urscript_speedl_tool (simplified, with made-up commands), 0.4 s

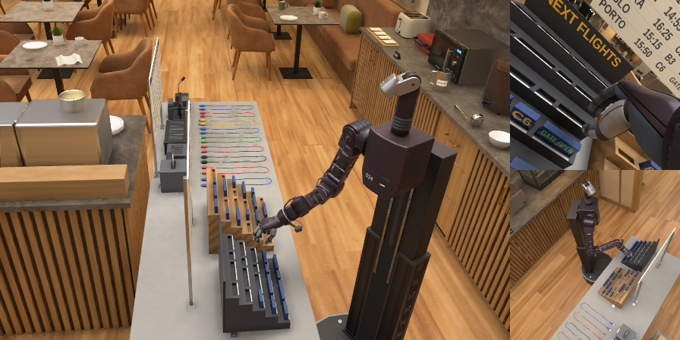R 77 1216 1383, -25 97 -6, -96 -26 -11, 20, tips 13 23 105, 20 55 105, 5 56 106, -8 33 55, -18 33 50. Base. Camera 1379, 2 54 84, 100 -4 0

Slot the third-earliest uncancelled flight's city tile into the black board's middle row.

speedl(in_tool([-0.241, -0.018, 0.001, -0.02, -0.02, 0.01]), a=5)
rq_move(190)
set_thumb([0.000, 0.000, 0.000])
set_index([0.000, 0.000, 0.000])
set_middle([0.000, 0.000, 0.000])
set_ring([0.000, 0.000, 0.000])
set_little([0.000, 0.000, 0.000])
set_base([0.000, 0.000, 0.000])
